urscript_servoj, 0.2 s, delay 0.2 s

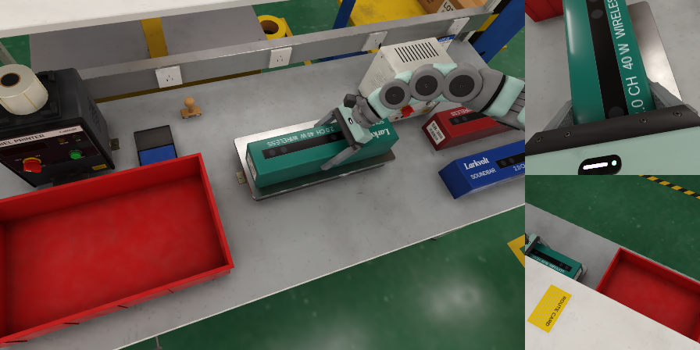R joints 40 1 23 19 76 -21 -59, 411 -371 107, 58 0 -82, 0 -100 0, 99. Torso joints 517. Base. Camera 786 -16 867, -23 -38 -90, -94 32 11
servoj([0.6962, 0.0129, 0.4046, 0.3356, 1.3334, -0.3610, -1.0266])
rq_move(26)
set_torso([0.517])
set_base([0.000, 0.000, 0.0000])

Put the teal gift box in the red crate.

servoj([0.7275, 0.0117, 0.4291, 0.3632, 1.3419, -0.3760, -0.9420])
rq_move(48)
set_base([0.000, 0.000, -0.0001])
